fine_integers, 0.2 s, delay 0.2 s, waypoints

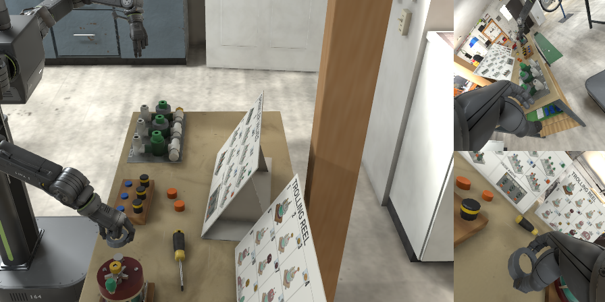R 485 -629 66, 0 -1 -100, 99 -11 0, 51, tips 13 7 105, 20 72 105, 5 71 105, -8 34 48, -18 34 43. L 443 280 203, 1 0 -100, -26 97 0, 31, tips 13 -17 105, 20 -61 105, 6 -61 105, -9 -34 55, -18 -32 50. Base. Camera 744 -1588 995, 3 82 -56, 100 -3 1
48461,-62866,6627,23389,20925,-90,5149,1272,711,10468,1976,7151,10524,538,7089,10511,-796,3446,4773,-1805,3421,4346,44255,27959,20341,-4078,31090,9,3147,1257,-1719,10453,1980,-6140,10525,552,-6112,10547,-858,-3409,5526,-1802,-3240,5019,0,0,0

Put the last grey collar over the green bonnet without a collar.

49365,-56231,9259,22012,22445,-87,3660,1342,2410,10346,1896,6217,10464,535,6148,10347,-798,3452,4752,-1804,3516,4251,44280,28030,20314,-3944,31150,-29,3144,1255,-1699,10490,1975,-6080,10522,550,-6116,10516,-863,-3423,5460,-1777,-3237,5026,0,9,-5
